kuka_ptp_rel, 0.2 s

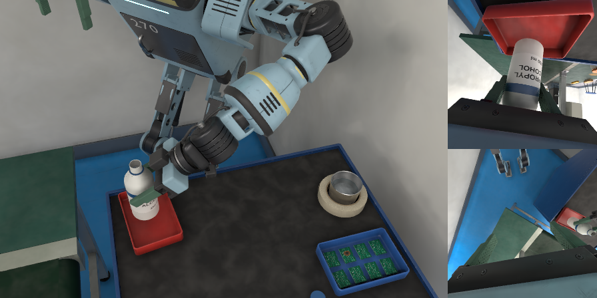R joints 158 6 -91 74 -51 103 -108, 432 14 1227, 0 0 -100, 0 100 0, 110. L joints -23 124 32 97 -16 29 109, 597 290 989, 45 -64 -62, 82 57 2, 59. Torso joints 398. Camera 978 713 1699, -59 -33 -74, -49 87 0

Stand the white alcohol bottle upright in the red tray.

R: PTP_REL {A1 0.04, A2 0.03, A3 0.02, A4 0.09, A5 0.03, A6 -0.01, A7 0.07}
L: PTP_REL {A1 -2.81, A2 -0.32, A3 1.01, A4 -0.54, A5 0.75, A6 -0.63, A7 -1.87}
L: GRIP(46.2)
